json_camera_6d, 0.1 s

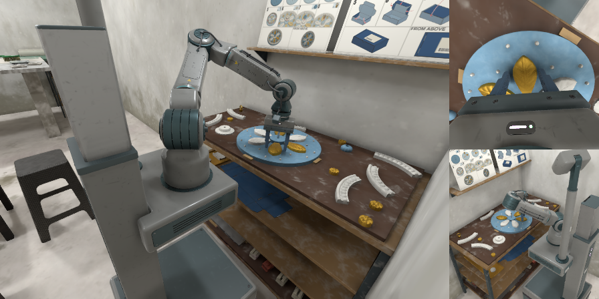R 208 -14 858, -2 87 49, -95 -17 27, 62. Base. Camera 458, 2 -87 -49
{"arm": {"position": [0.208, -0.014, 0.858], "rotation": [-0.324, 0.454, -0.830, -0.946, -0.173, 0.274], "gripper": 0.062}, "base": [0.000, 0.000, 0.000]}

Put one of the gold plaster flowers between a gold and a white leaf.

{"arm": {"position": [0.211, -0.019, 0.830], "rotation": [-0.270, 0.462, -0.845, -0.963, -0.147, 0.227], "gripper": 0.062}, "base": [0.000, 0.000, 0.000]}
